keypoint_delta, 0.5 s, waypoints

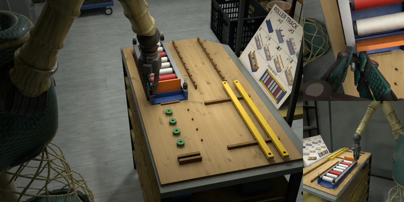R -44 898 1302, 0 100 -1, 97 0 -25, 15. Base. Camera 989, -3 60 80, 100 5 0

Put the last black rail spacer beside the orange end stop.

R500501499491500504510500499 B500500500
